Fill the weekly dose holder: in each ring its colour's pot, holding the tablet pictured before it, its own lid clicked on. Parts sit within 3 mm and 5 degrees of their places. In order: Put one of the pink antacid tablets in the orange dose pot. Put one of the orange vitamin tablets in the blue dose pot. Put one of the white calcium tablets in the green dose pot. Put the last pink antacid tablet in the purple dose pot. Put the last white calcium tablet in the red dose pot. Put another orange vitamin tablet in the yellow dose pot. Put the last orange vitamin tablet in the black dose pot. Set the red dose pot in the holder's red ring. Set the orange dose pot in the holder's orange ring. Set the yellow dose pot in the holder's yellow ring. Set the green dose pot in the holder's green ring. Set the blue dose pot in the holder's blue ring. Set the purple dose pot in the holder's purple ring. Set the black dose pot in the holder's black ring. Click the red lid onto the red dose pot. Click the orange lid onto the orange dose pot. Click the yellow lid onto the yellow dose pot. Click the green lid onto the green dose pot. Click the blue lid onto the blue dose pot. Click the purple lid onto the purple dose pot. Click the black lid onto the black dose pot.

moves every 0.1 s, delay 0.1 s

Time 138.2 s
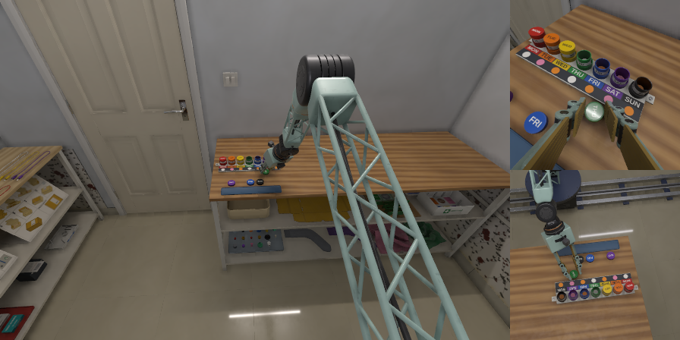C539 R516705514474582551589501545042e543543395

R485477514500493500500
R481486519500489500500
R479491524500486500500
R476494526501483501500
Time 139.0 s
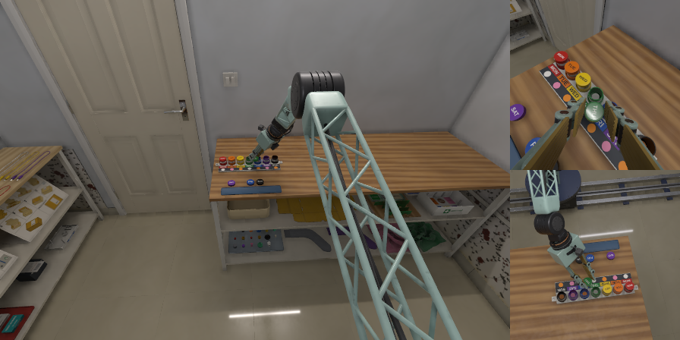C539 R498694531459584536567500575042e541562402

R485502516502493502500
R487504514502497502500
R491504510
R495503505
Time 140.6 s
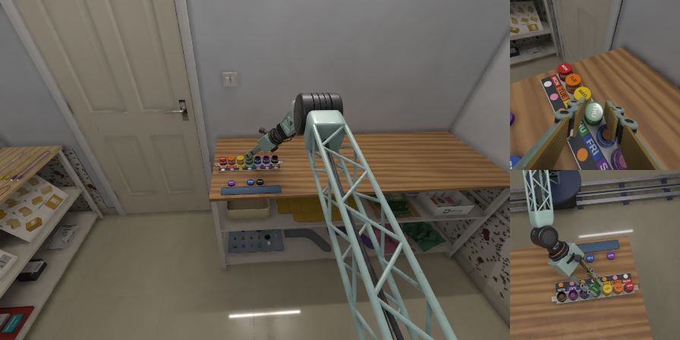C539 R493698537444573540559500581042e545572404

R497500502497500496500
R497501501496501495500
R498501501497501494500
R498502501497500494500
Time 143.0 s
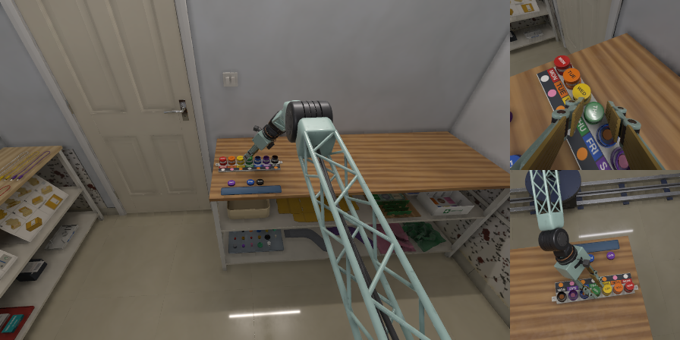C539 R492701538454582534559500581050e539578405

R500499500
R500495500
R500489500
R500483497
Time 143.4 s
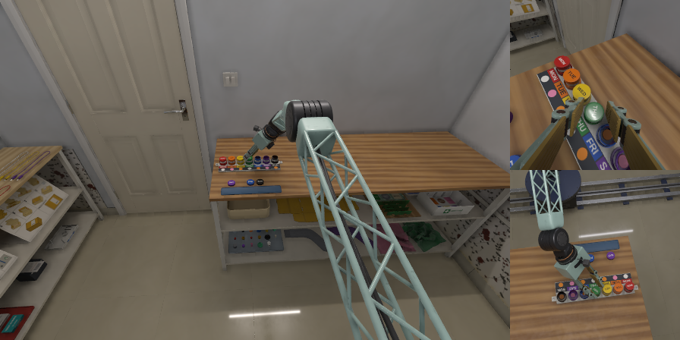C539 R492699538454582534559500581050e539576405

R500481493
R501486480499501500500
R502496467499503500500
R502504457500504500500
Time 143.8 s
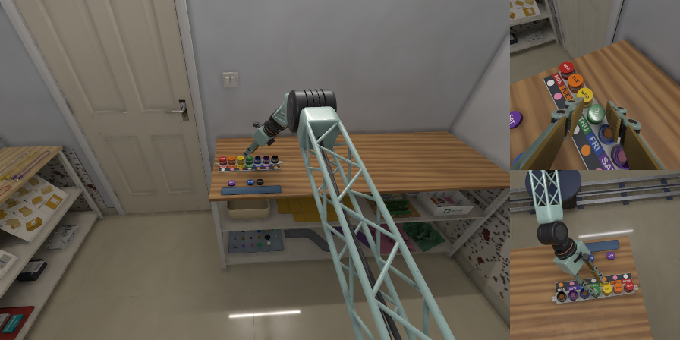C539 R492693532454581535560500580050e539560401

R503508452499505499500
R503512450498505499500
R501513450498504499500
R501514453497504500500
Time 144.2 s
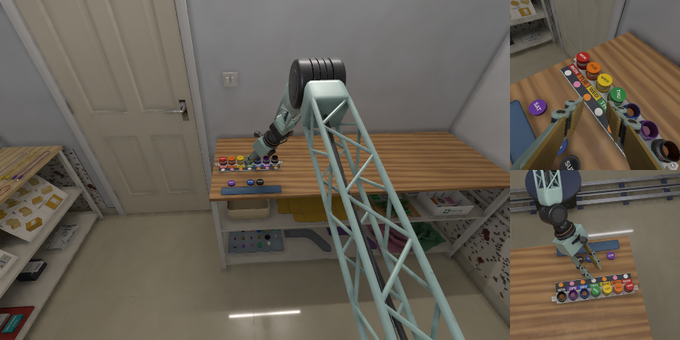C539 R494697512457581540567499574050e538542395

R501512458497504500500
R501511465498502499500
R500510474498500499500
R499510484
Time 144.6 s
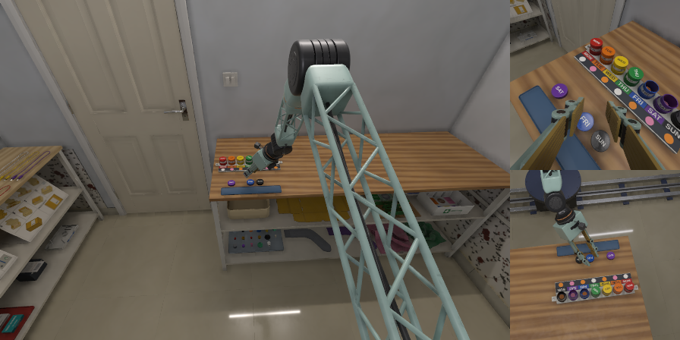C539 R495701495460581542571499570050e536536392

R499508493
hold
R500501500499500500500
hold
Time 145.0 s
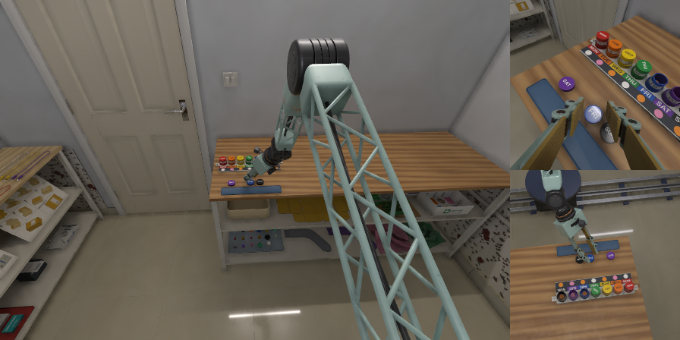C539 R495704492460582541571500571050e536537392

hold
R500505500
R500509499
R500512500
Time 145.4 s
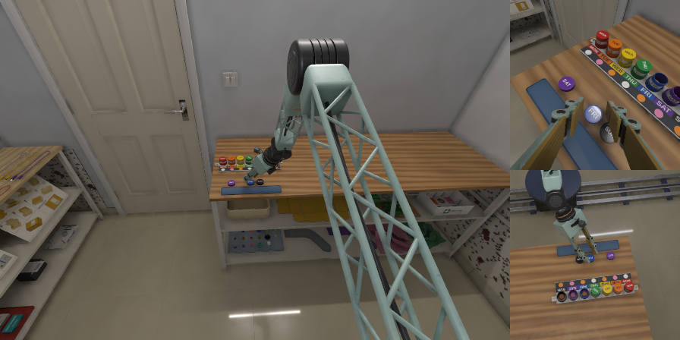C539 R495705492460582541571500570050e536538393

R500510500
R500507500
R500504500
R500502500
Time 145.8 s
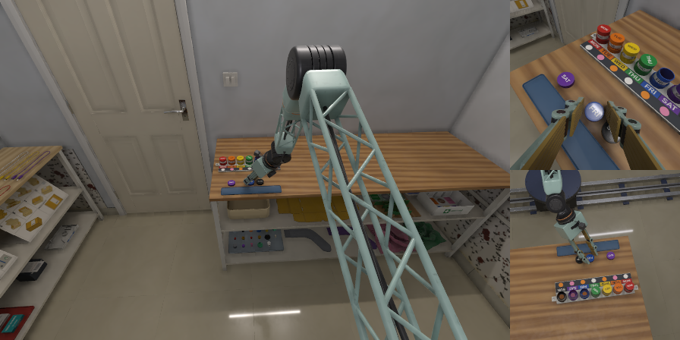C539 R495709492460582541571500570050e536541394

hold
hold
R500500500500500500482
hold
hold
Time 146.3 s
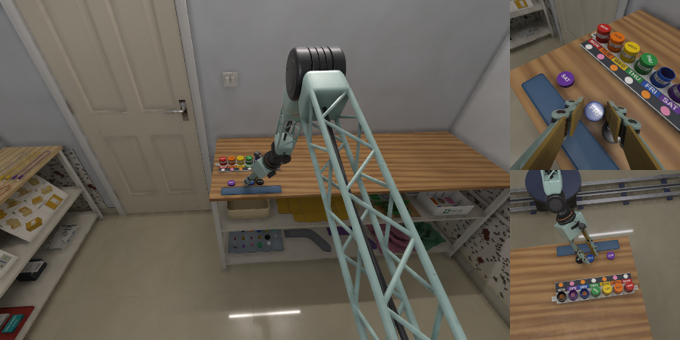C539 R495710492460582541571500570049e536541394

hold
R500499501
R501495503
R502491508
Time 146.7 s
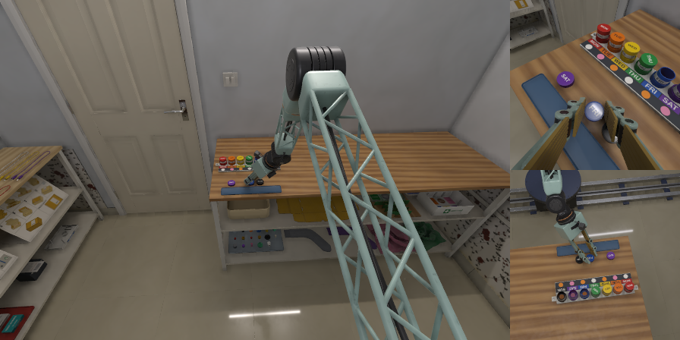C539 R495709492460582541571500570042e536541394

R504486519500499500500
R507484531500498500500
R509483539500496501500
R509484544501495501500
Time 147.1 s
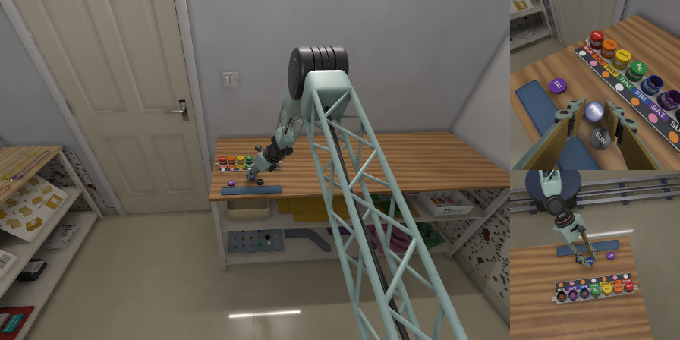C539 R497703502459582539569500572042e539543395

R509484547501495501500
R510484549502495501500
R510486548503495501500
R509489546503495501500
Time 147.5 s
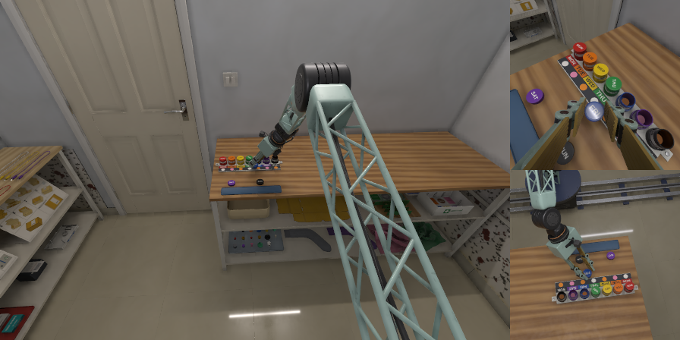C539 R502696522456583534563501578042e545557401

R507494540503496502500
R505500532503499502500
R502505520
R499507509
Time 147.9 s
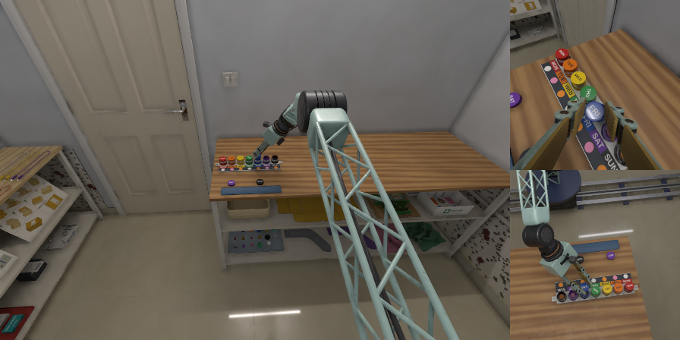C539 R505694538454583532559502581042e548574405

R498505503
hold
hold
hold
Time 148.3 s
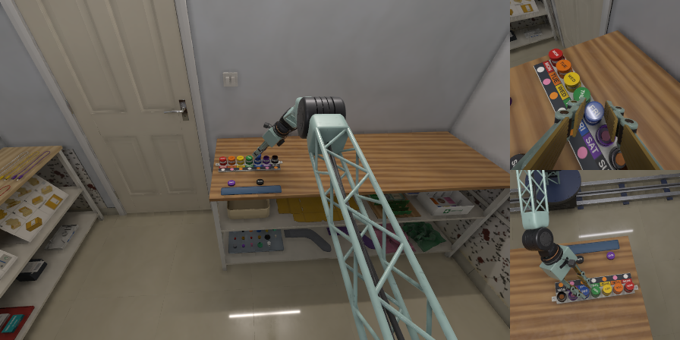C539 R505696539453582534559500581042e548574405

R501502498504500505500
R504503495508500511500
R506504496507500510500
R504506499503499505500
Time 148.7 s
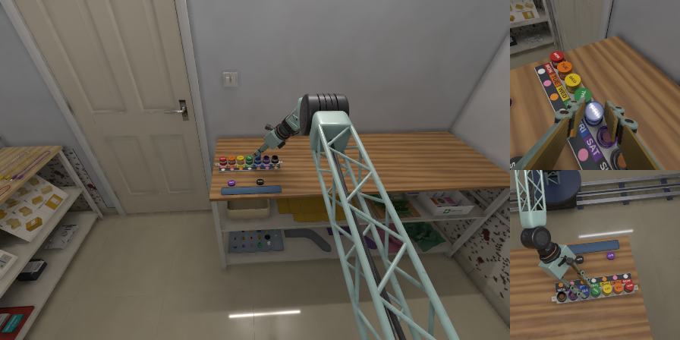C539 R506697538447575540560499580042e552571404

R499506501
R497502502499500499500
R496500502498501498500
R497501502497500496500
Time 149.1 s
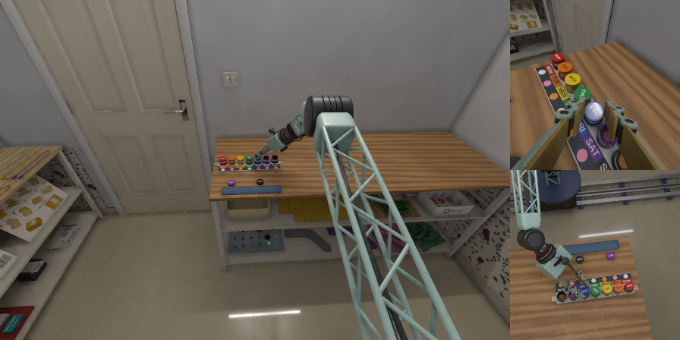C539 R506698539445574540559500581042e552574405

R498501502497500494500
R499501501496500494500
R499502500497501495500
R499504500497501496500
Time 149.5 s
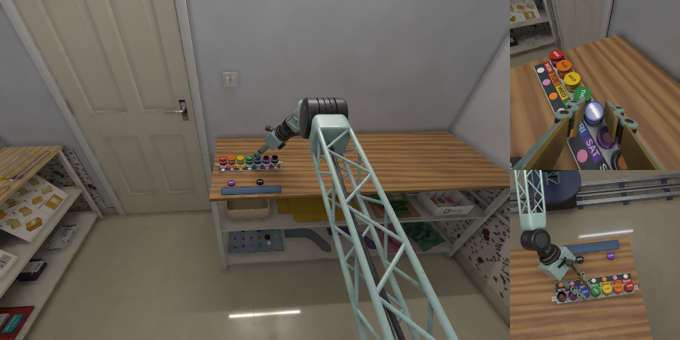C539 R505699539451580535559500581042e548576405

R499505500498500497500
R500508500
R500510500
R500513500
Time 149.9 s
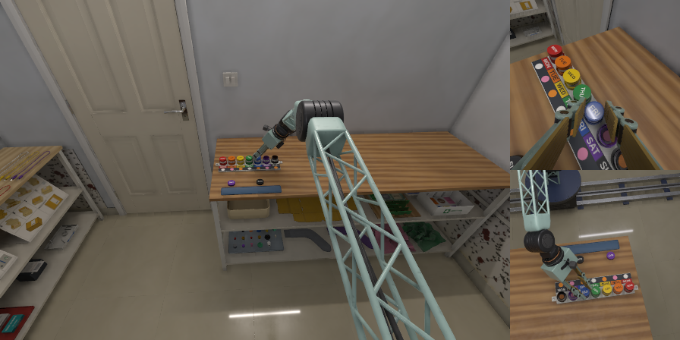C539 R505700539454582534559500581042e547578406

R500514500
hold
R499511499
R499505499
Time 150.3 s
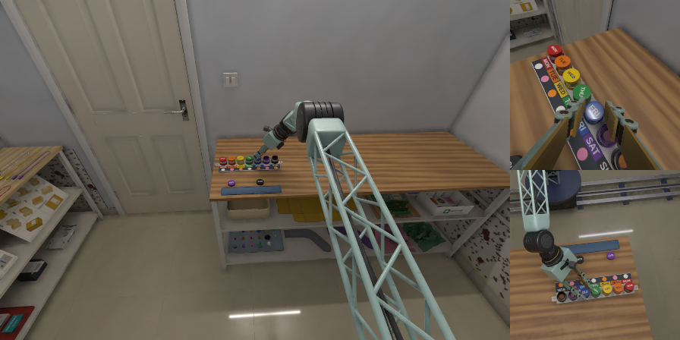C539 R505701540453581534559500581042e548578406

R499500500
R499497500
R500496500
R500496500
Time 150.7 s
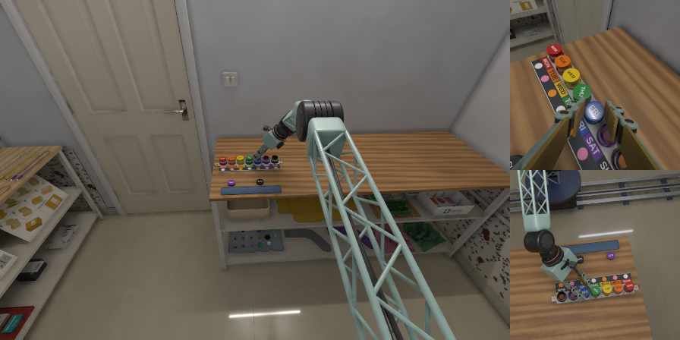C539 R505700539454582534559500581042e547577405

hold
hold
hold
R501502500
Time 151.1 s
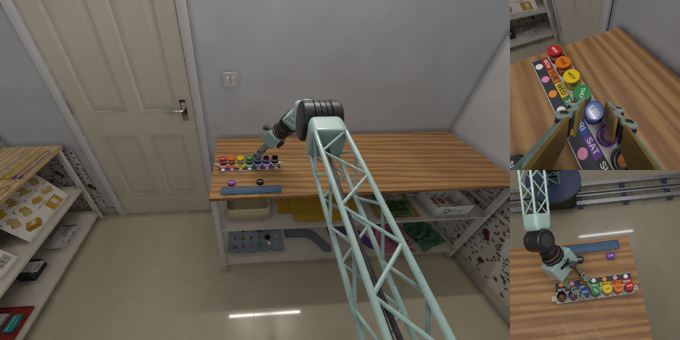C539 R505699539454582534559500581042e547577405

R501504500500500500510
R501504500500500500508
hold
hold
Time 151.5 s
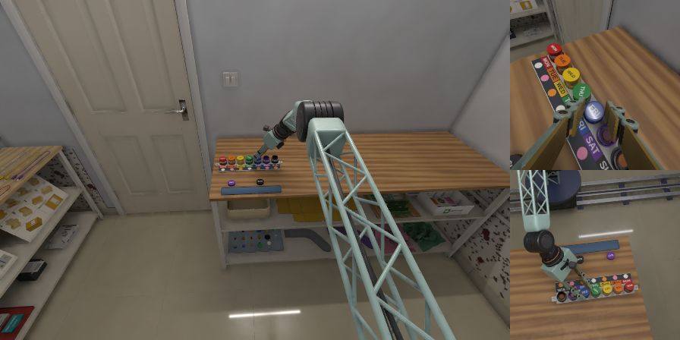C539 R505701539454582534559500581050e548578405

R500499500
R500494500
R499488500
R498483498
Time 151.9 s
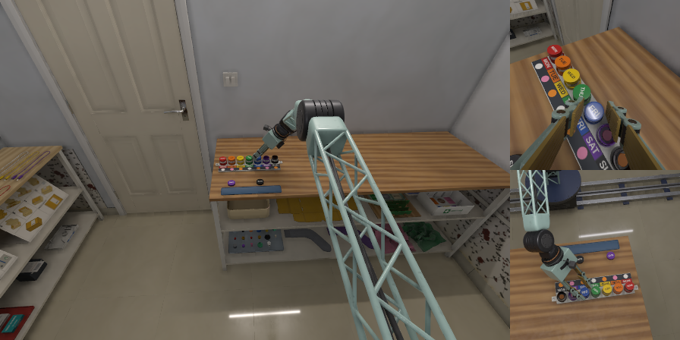C539 R505698539454582534559500581050e548576405

R494482493500500500500
R486487482500501500500
R478494471500502500500
R472502464499504500500
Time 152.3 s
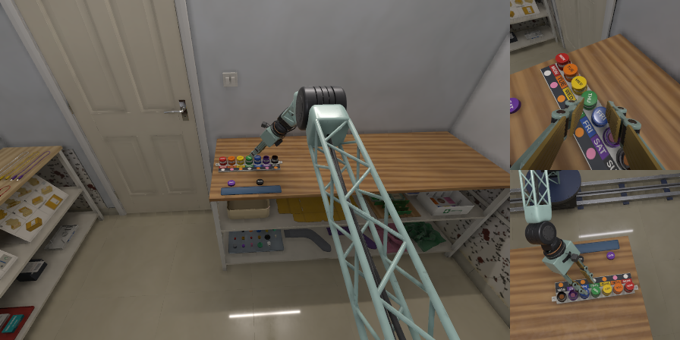C539 R499693532454581536561500579050e544561402

R469505460499506499500
R468508458499506499500
R467509458498505499500
R468510459498504500500
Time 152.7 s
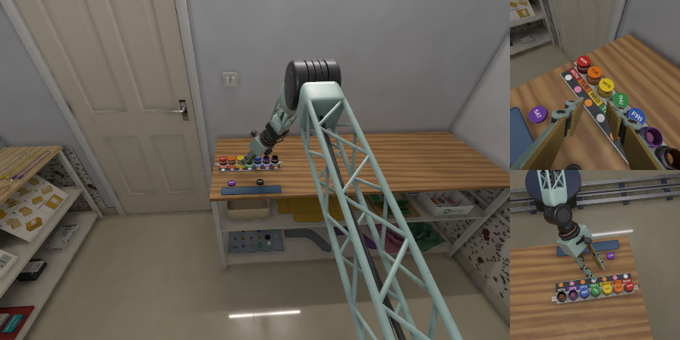C539 R486696514458581541568499573050e533546396

R467511459498504500500
R471510462498505499500
R473510465498505499500
R478509471499503500500
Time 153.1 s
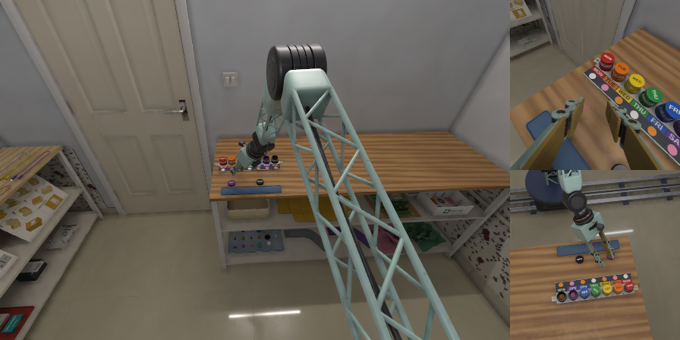C539 R473700498461581543574499567050e521538390

R483508476499501500500
R488508484
R494507491
R498506496
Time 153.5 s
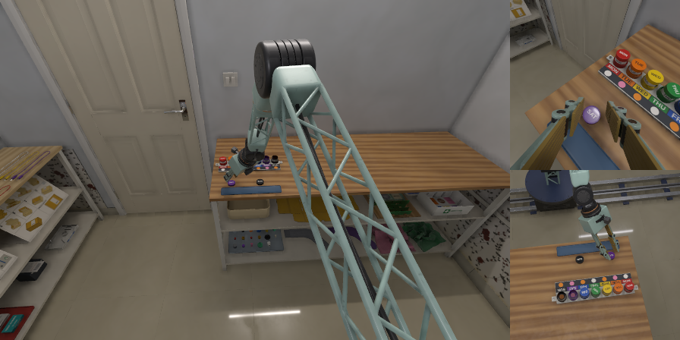C539 R468703491462582544575499566050e517537389

hold
R500500500
hold
hold
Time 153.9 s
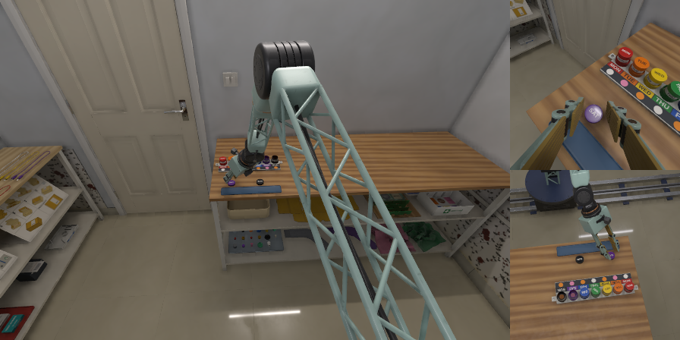C539 R468704490462582543575500567050e516537389

R500504500
R500508500
R500511500
R500510500
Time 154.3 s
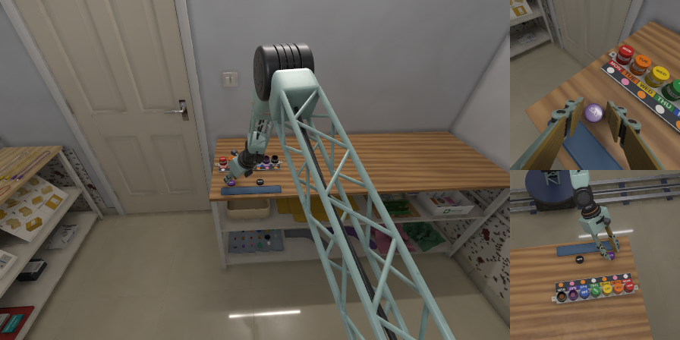C539 R468707490462582543575500567050e516540390

R500508501
R500505501
R500503500
hold
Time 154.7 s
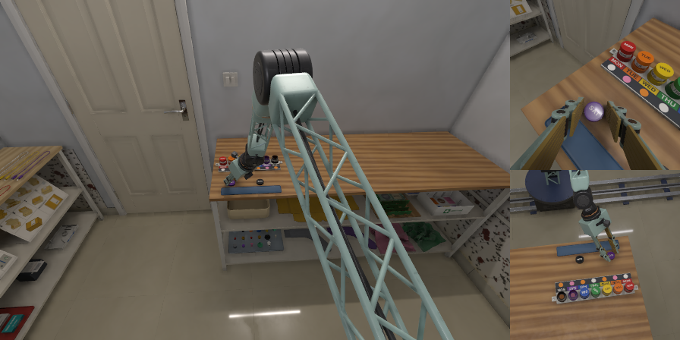C539 R468709490462582543575500567050e516542391

hold
R500500500500500500482
hold
hold
hold
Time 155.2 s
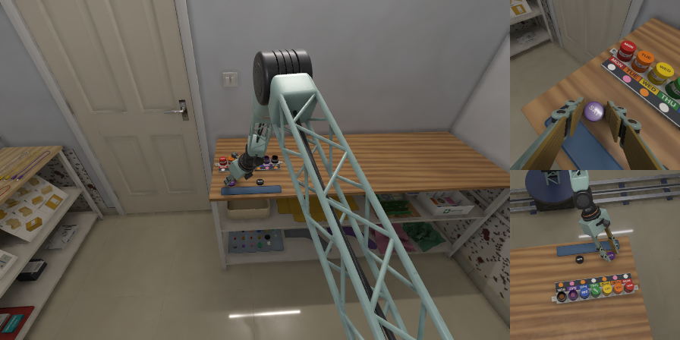C539 R468710490462582543575500567042e516542391

hold
R502496502
R505492505
R513488512
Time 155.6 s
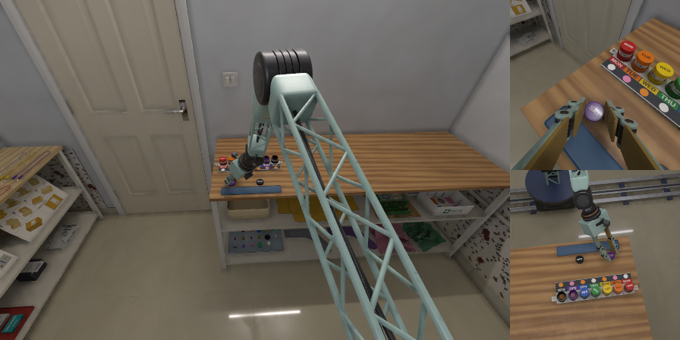C539 R468709491462582543575500567042e517541391

R522486521
R529485528500498501500
R531486531500495501500
R533487533500494500500
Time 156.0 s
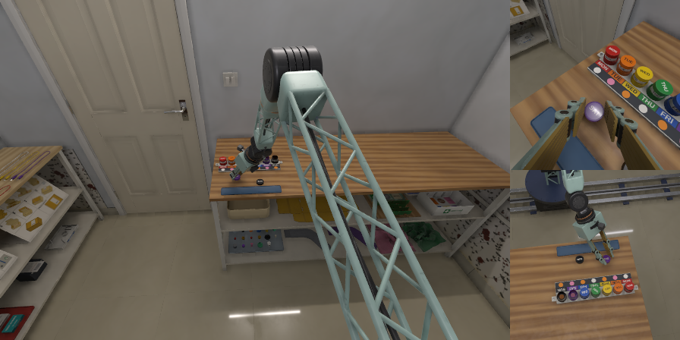C539 R478703501461582542573500568042e527542393

R535487534501494500500
R536487535501495501500
R537487537501496501500
R537488537502496500500
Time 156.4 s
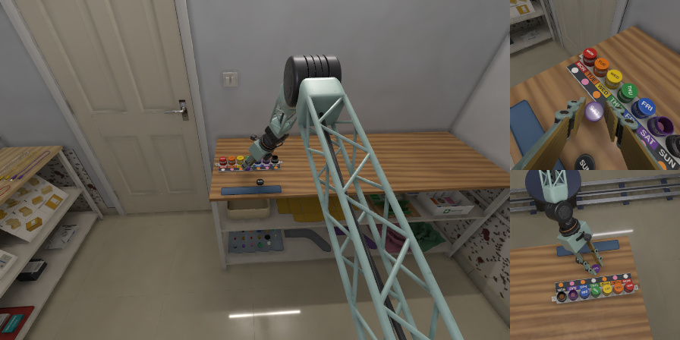C539 R494697516457582537567501575042e540549398

R536488537502495500500
R535491536502495501500
R533495534502496501500
R528500529503497501500
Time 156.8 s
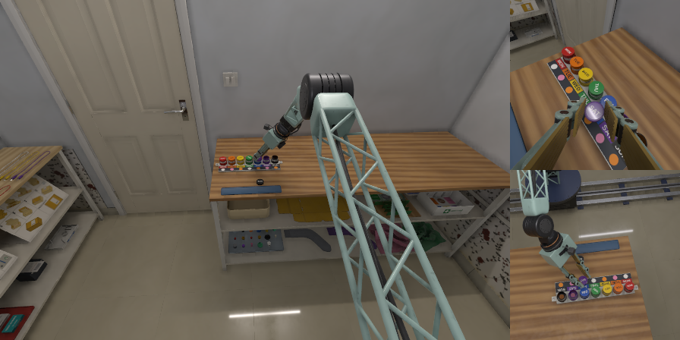C539 R510692531455583533560502580042e551564403

R522505523
R513509516502501501500
R505510508
R501508503
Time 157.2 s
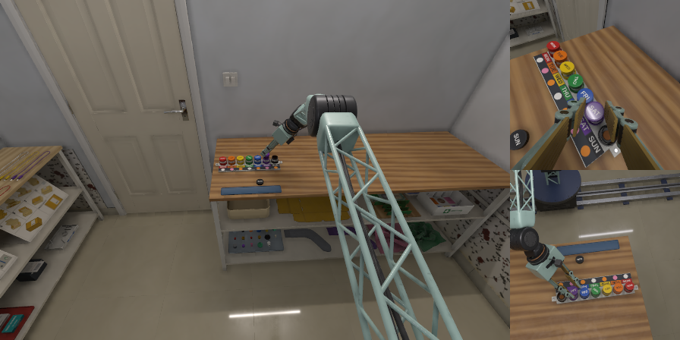C539 R519695540453582532558501581042e556576405

hold
hold
hold
hold
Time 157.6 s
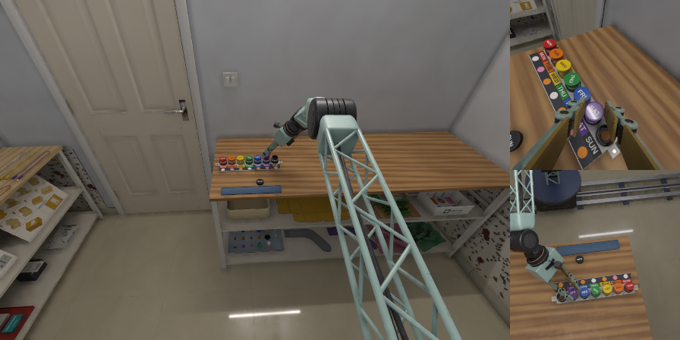C539 R519696540454582534559500581042e556576405

R501502497504500506500
R504503495508500512500
R506504497508500511500
R503505499
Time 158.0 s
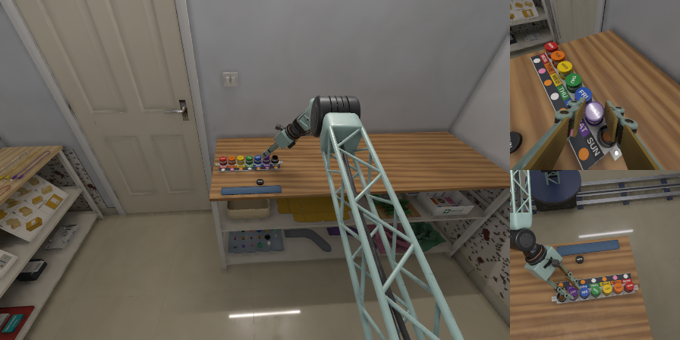C539 R519697539446574540560500580042e561573405

R499505501
R497501502499500498500
R496500502498500496500
R497501502496500495500
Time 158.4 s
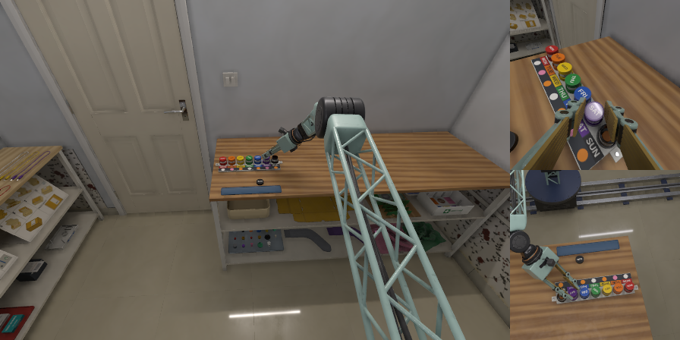C539 R519698539445574540559500581042e560575405

R498502502496500495500
R498502501496500495500
R498502501497501495500
R499503500498501495500
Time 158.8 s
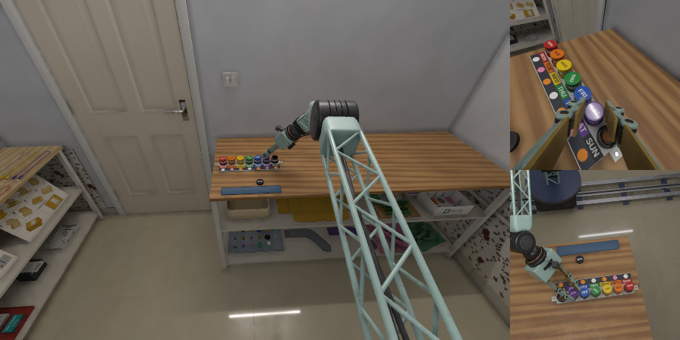C539 R518699540450579535559501581042e558577405

R500505500499500497500
R500508500
R500510500
R500513500
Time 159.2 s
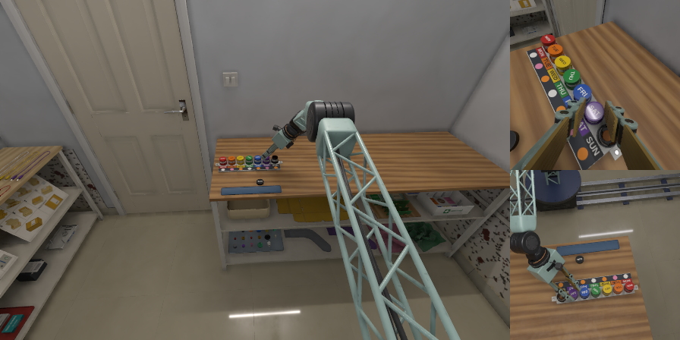C539 R518700540454582534559500581042e555578406

R500514500
hold
R500508499
R500502499
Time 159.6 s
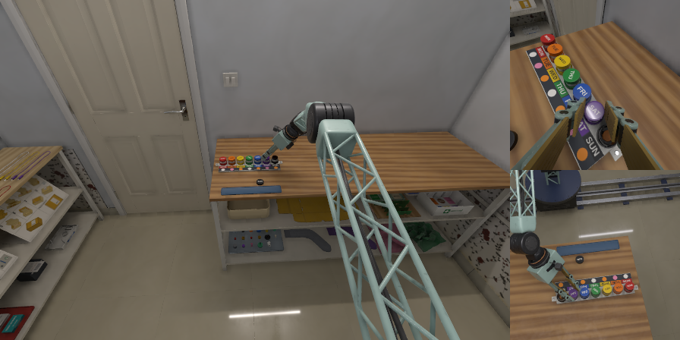C539 R518701540453581534559500581042e556579406

R500498499
R500495500
R500495500
R500497500
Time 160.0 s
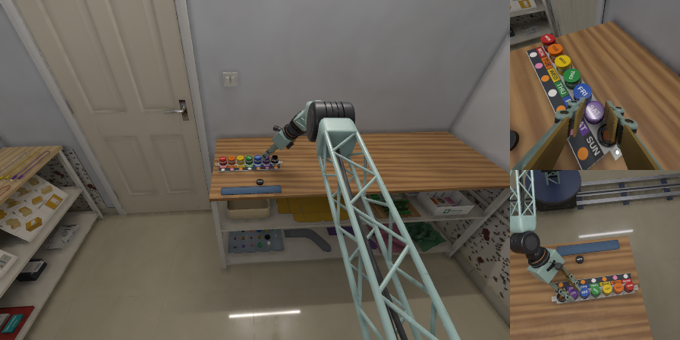C539 R518700540454582534559500581041e556578406

hold
hold
R500504500
R500506500
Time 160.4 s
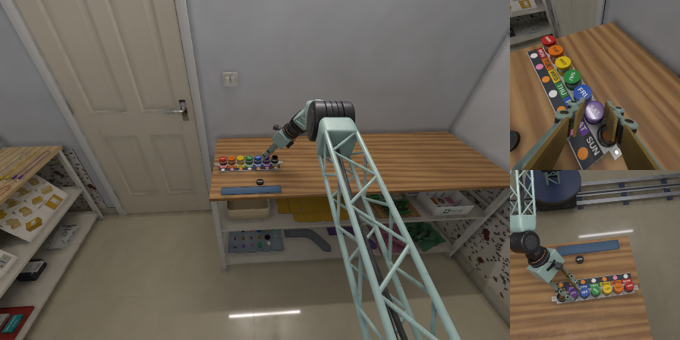C539 R518700540454582534559500581041e556578406

R500505500
hold
hold
hold
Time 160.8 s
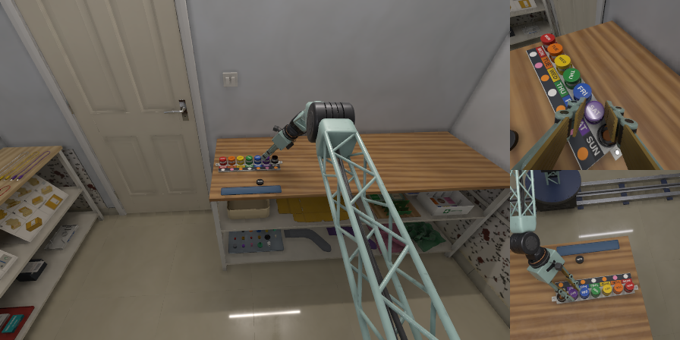C539 R518701540454582534559500581041e556579406

R500501500500500500510
R500501500500500500506
hold
hold
R500497500
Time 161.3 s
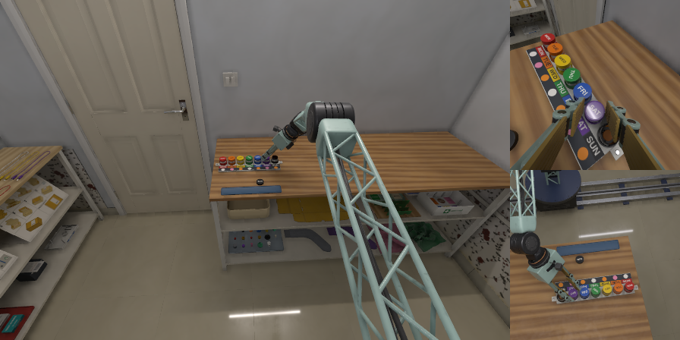C539 R518701540454582534559500581048e556579406

R500488500
R500481500
R499486501
hold
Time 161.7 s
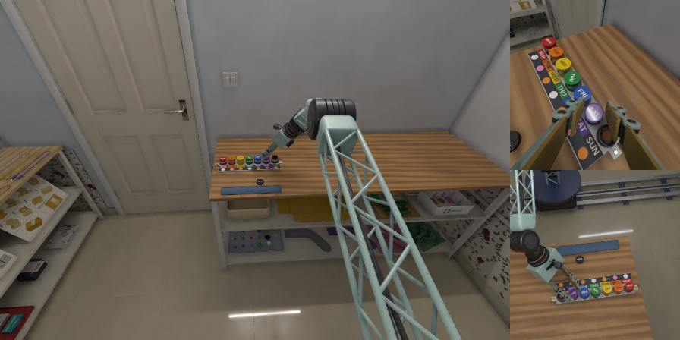C539 R518697540453582534559500581048e556575405

R498503501
R499500500
hold
R500501500500500500478
